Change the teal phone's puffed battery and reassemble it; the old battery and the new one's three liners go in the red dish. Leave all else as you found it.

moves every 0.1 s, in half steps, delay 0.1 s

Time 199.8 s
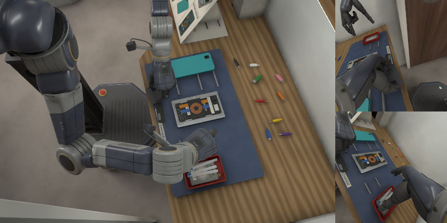C568 R514697304500600500574500568096t515488623i524605624m506606625r490541565l479539560e432683297 L481720360471595489466500594033t516486625i515420625m506456574r490460566l479461560e488660468

Lt500482497m500500497r500500497
Lm500500497r500500497l501499497
Li502518497m500500497r500500497
Lm500500497r500500497l500500498
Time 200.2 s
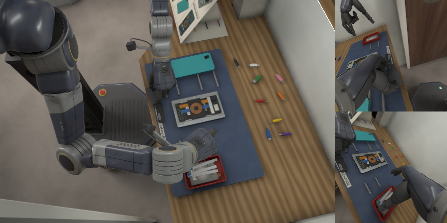C568 R514697304500600500574500568096t515488623i524605624m506606625r490541565l479539560e432683297 L481720360471595489466500594033t516486624i515420625m506456570r490460563l479460556e488661468

Lm500500497r500500497l500500498
hold
Lm500500497r500499497l500499498
hold
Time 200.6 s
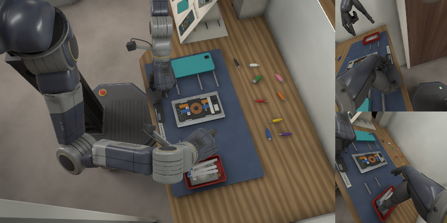C568 R514697304500600500574500568096t515488623i524605624m506606625r490541565l479539560e432683297 L481720360471595489466500594033t516486624i516420625m506456566r490460559l479460553e488661468

Lm500500497l500499498
hold
L497502503m500499498r500499499l500499499
L497500503
L497496503
L498490504r499498499
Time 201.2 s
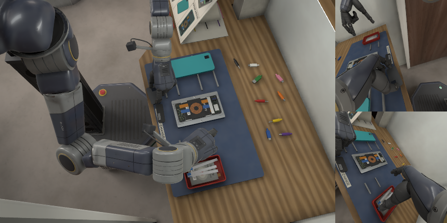C568 R514697304500600500574500568096t515488623i524605624m506606625r490541565l479539560e432683297 L481720360471595489466500594033t516486624i515420625m506455562r490459556l478458551e488661468

L498474504
L501462501
L524464494
L550472487500504500500
